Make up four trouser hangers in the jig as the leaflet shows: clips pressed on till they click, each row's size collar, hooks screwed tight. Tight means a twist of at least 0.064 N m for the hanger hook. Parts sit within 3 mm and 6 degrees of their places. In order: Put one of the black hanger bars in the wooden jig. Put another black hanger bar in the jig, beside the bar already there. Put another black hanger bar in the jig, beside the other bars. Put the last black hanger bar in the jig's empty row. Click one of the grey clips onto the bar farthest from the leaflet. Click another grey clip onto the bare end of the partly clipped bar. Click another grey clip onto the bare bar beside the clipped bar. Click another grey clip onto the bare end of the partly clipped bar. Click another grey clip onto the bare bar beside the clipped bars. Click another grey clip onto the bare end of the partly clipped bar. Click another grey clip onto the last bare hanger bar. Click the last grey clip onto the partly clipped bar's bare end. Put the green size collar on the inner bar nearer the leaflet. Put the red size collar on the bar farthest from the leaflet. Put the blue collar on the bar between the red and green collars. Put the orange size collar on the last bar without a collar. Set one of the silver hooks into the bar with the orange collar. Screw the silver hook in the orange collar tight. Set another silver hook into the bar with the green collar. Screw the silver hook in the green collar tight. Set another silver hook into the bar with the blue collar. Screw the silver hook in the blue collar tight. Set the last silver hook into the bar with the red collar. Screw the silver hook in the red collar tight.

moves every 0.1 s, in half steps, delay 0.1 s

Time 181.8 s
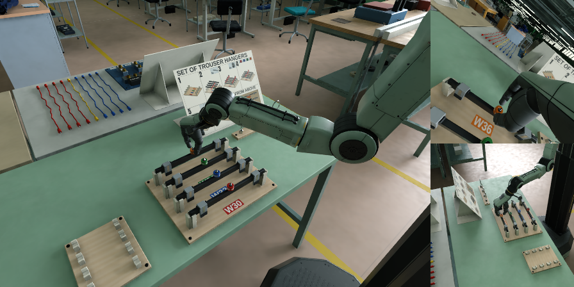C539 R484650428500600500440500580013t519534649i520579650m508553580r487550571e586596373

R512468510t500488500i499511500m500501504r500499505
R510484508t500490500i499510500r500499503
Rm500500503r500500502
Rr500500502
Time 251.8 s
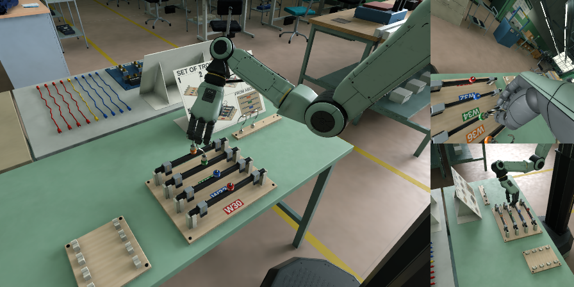C539 R497629414486599506472502404015t519539648i527573650m505573650r484573645e575590390

R500506496492566502500
R500502496492568502500
R498500496490568500500
R494500498488566496500m500499499
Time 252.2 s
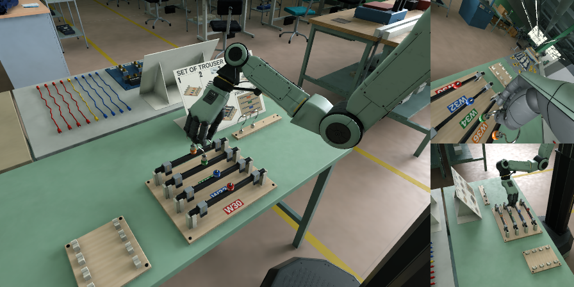C539 R497630413488599506432496427015t519539649i527573650m505574650r484573645e585595383

R494500500490566496500
R494500500492568494500t501501500
R494500498492568494500m500499500
R494500498494566494500
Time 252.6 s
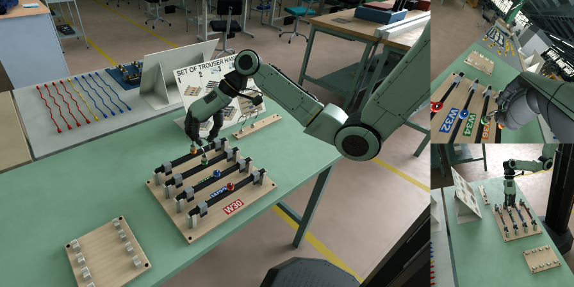C539 R496630413495600502404496471015t519539649i527573650m505573649r484573645e593597376

R496498500496564496500
R494498502498564496500
R496500500500564498500
R496500500500564500500t500502500
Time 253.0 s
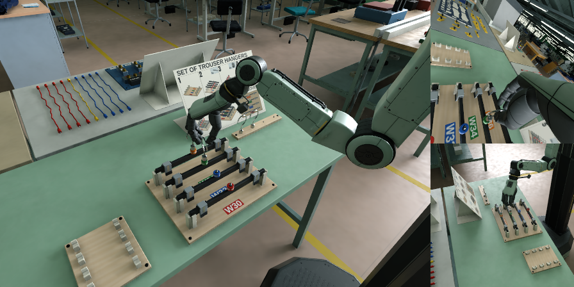C539 R495630413500600499404500526015t520539649i527573650m505573650r484573645e597599370

R496500502502564502500
R496500502502564502500
R498500500502562504500t500501500
R498500502502562506500
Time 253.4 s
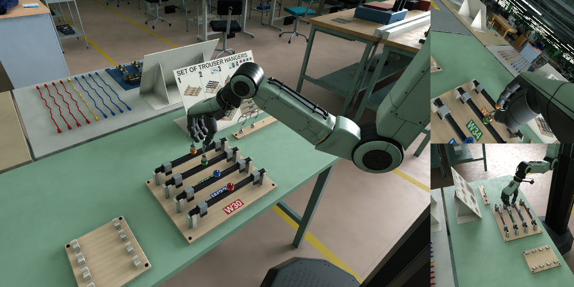C539 R494630413499600500424499564014t520540649i527573650m505573650r484573645e597599368

R498500502502564508500
R500500502502566510500
R500498502500566510500
R500500502498566510500
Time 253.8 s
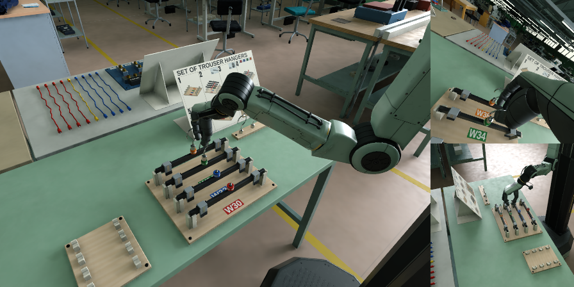C539 R494630414491600503470495595014t519540649i527573650m505573650r484573645e592598367

R500500504498566508500
R500500504496566508500
R500500502494566506500
R502500504492566504500
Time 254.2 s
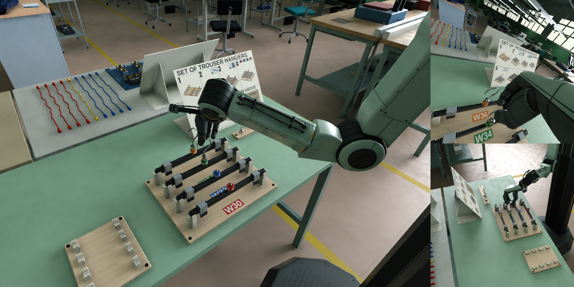C539 R493630415486599506514496599014t519540649i527573650m505573650r484573645e584596367

R500498502496530502500t500500499
R498494498502476496500
R502490496506444492500
R502484496506434492500t500499500
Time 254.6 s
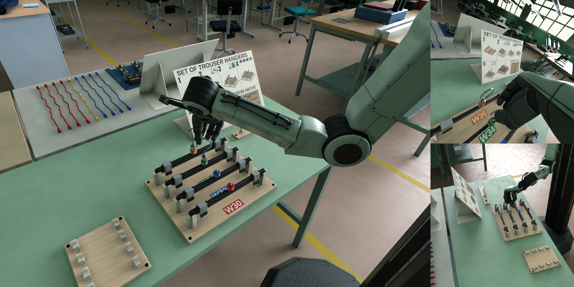C539 R493629415486599506532499595013t519540648i527573650m505572650r484573645e578594368

R500484496504434490500
R498488498502434490500
R498494498502432490500
R500498498502432490500
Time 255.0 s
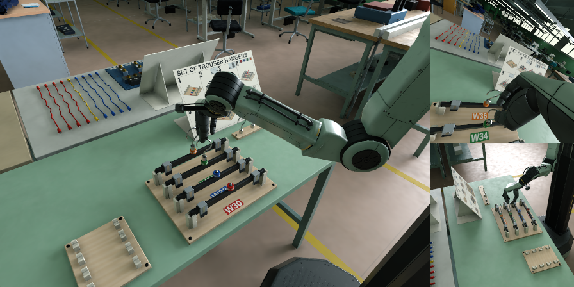C539 R493626414491600504482495598014t519539648i527573650m505572650r484573645e589597367

R502500496500434490500
R502500496498434492500
R500500498498436494500
R502500498498436496500
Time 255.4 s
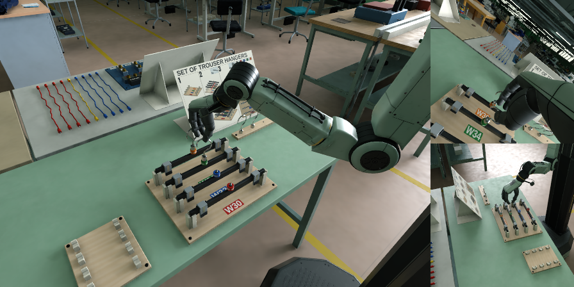C539 R494626413498600501435498576014t519539648i527573650m505572650r484573645e595598368

R502500498498436498500
R504500498498438500500
R504500500500438502500
R504500500500434504500
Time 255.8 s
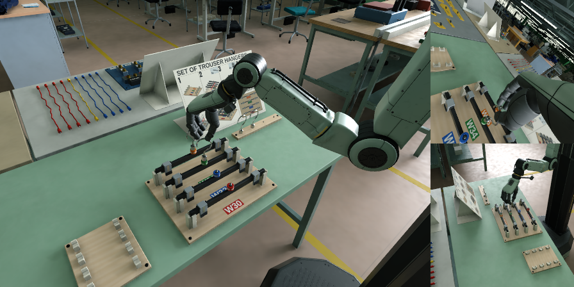C539 R495626413500600501405500531014t519539648i527573650m505572650r484573645e596598371

R506500500502434504500
R506502500504434506500
R506502500506434506500
R506502500508434506500
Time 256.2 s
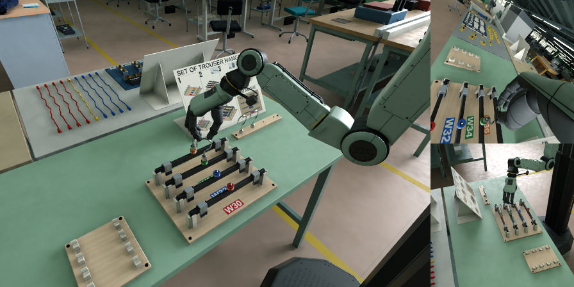C539 R495626413496600503401496486014t519539648i527573650m505572650r484573645e594598374

R506500502508434504500
R504500502508434504500
R504502502508434502500
R504504502510434500500
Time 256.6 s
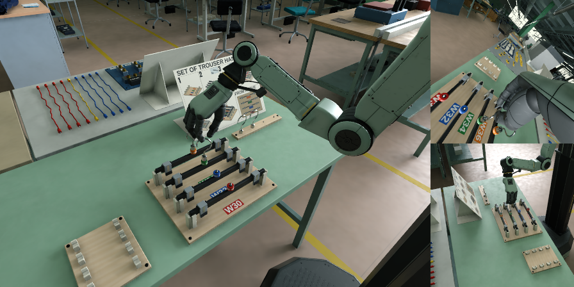C539 R496626413488599506421494439014t519539648i527573650m505572650r484573645e588596381

R504508504510436498500
R502514504508434496500
R500514502506446494500
R500506500504474496500
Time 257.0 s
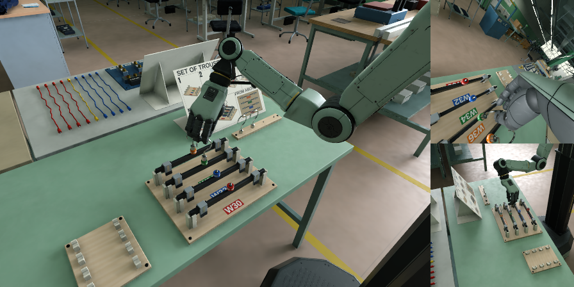C539 R497628414485599506461500408014t519539648i527573650m505572650r484573645e578591389

hold
hold
R502500500
hold
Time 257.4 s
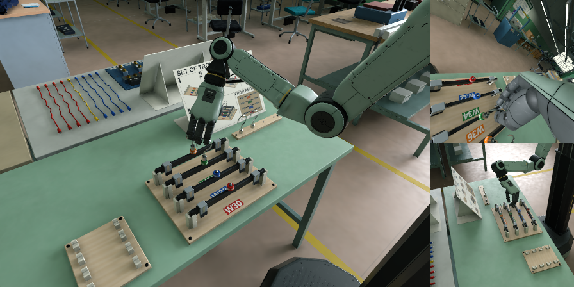C539 R497629414486599507472502404014t519539648i527573650m505572650r484573645e575590390

hold
R498502502
hold
hold
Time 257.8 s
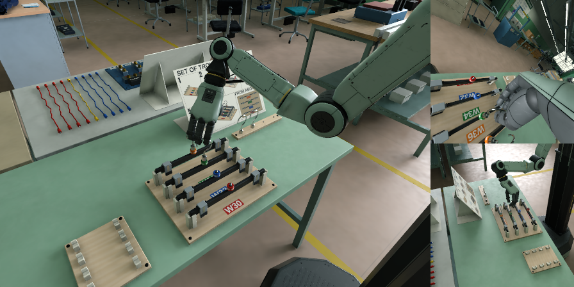C539 R497629414486599507471502404014t519539648i527573650m505572650r484573645e575590390

R500506498496528502500
R498510498492556504500
R500506496490566502500
R498502496490566500500
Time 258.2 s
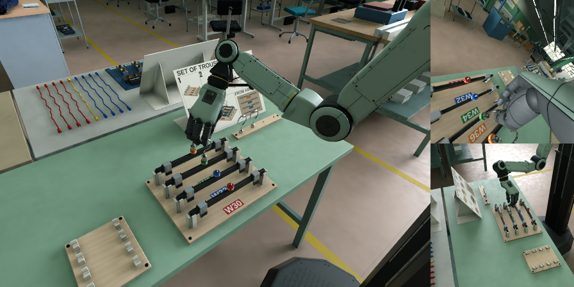C539 R496630414487599506447498415015t519539648i527573650m505572650r484573645e582593385

R496500496490566500500m500501500
R496500498490566498500t500501501
R494500498490568496500
R494500498492568494500m500499500
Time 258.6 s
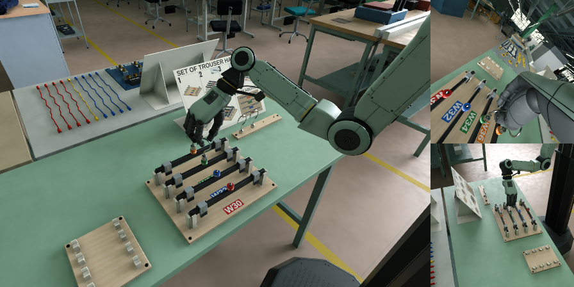C539 R496630413491600504415495447015t519539648i527573650m505574650r484573645e589596380

R494498500494566494500
R494498500494566494500
R494500500496566496500
R496500500498564496500t501501499
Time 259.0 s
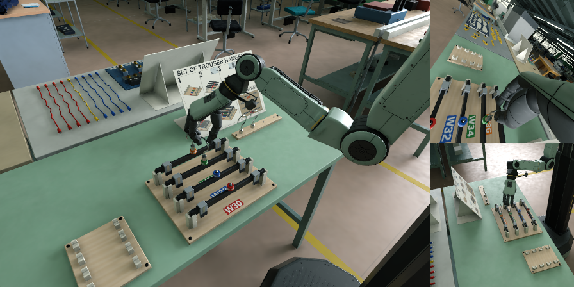C539 R495630413498600501400498496015t519539649i527573650m505573650r484573645e595598373

R496500500500562498500
R496500500500564500500
R496500502500564502500
R496500502502562502500m500499500
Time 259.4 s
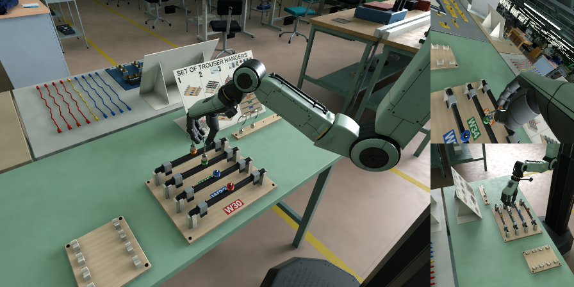C539 R494630413500600499410500544014t520540649i527573650m505573650r484573645e598599369

R498500502504562504500
R498498502504562506500
R498498502502564508500t500501500m500499499
R500500502500566510500
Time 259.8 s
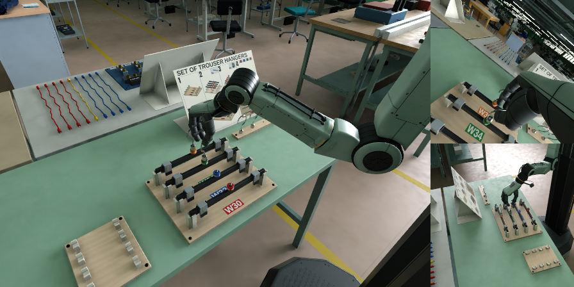C539 R494630414496600501441497581014t520540649i527573650m505573650r484573645e596599367

R500500502500566510500
R500500502498566510500
R500500502496566510500
R500500502496566508500
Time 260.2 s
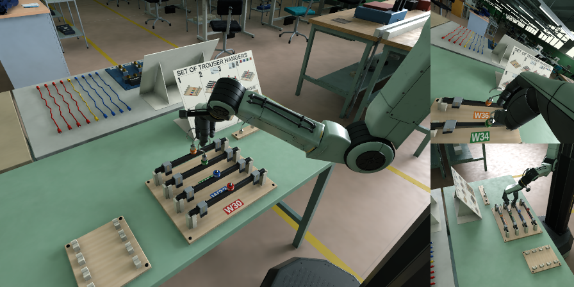C539 R493630414489599504489495599014t520540649i527573650m505573649r484573645e589597367

R500500502494564506500
R500500504492564504500
R500498502494530500500
R500494500502476496500
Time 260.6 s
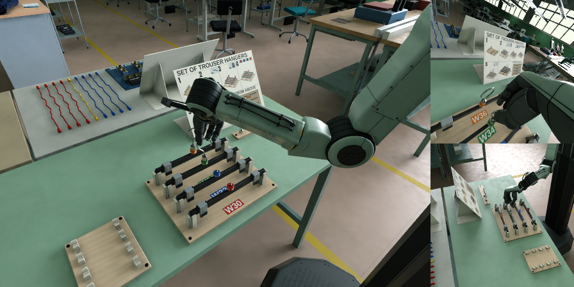C539 R493630415485599507538499592014t520540649i527573650m505572649r484573645e577594368

R502490496506444494500m501500500
R502484494506434492500t500499500m500500501
R500484496504434490500
R498488498504434490500
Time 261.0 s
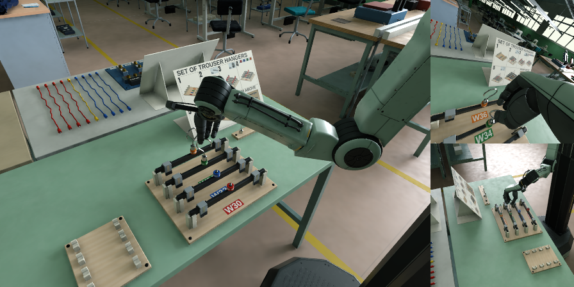C539 R494628414488599505507496600013t520540649i527573650m506572650r484573645e584596367

R496494498502432490500
R500498498500432490500
R502500496500434490500
R502500496498434492500
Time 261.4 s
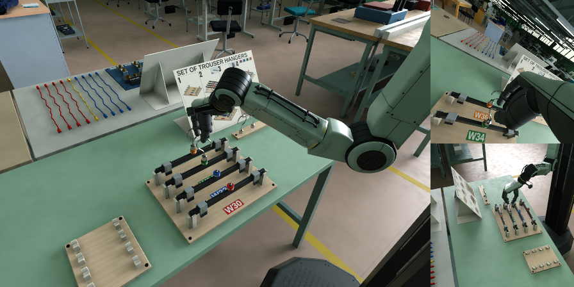C539 R493626414495600502451496587014t519539649i527573650m505572650r484573645e594598368

R502500498498434494500
R500500498498436496500
R502500498498438498500
R504500500500438500500
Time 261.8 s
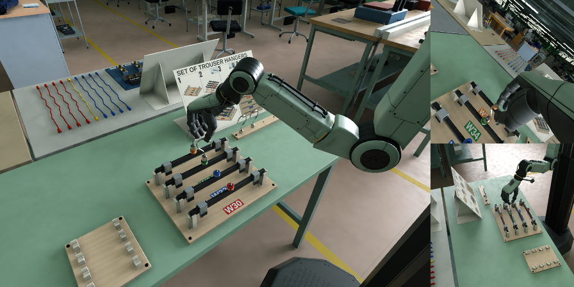C539 R494626413500600500418500558014t519539649i527573650m505572650r484573645e596598369

R504500500500436502500
R504500498500434502500
R504500500502434504500
R506502500504434506500
